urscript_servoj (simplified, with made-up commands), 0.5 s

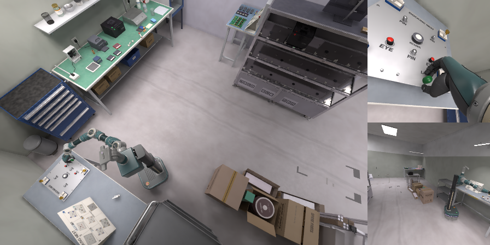R joints 70 58 -82 57 102 -43 -25, 653 -430 883, -2 2 -100, 96 26 -1, 30, tips 16 24 124, 24 69 125, 6 68 125, -10 42 57, -22 41 51. Torso joints 721. Base. Camera -263 452 2585, -21 -36 -91, -87 49 1
servoj([1.2235, 1.0103, -1.4317, 0.9888, 1.7767, -0.7477, -0.4328])
rq_move(177)
set_thumb([0.016, 0.024, 0.124])
set_index([0.024, 0.069, 0.125])
set_middle([0.006, 0.068, 0.125])
set_ring([-0.010, 0.042, 0.057])
set_little([-0.022, 0.041, 0.051])
set_torso([0.721])
set_base([0.000, 0.000, 0.0000])

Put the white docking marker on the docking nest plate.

servoj([1.2245, 1.0103, -1.4309, 0.9871, 1.7775, -0.7492, -0.4347])
rq_move(147)
set_thumb([0.016, 0.018, 0.124])
set_index([0.024, 0.075, 0.125])
set_middle([0.006, 0.074, 0.125])
set_ring([-0.010, 0.039, 0.065])
set_little([-0.021, 0.040, 0.059])
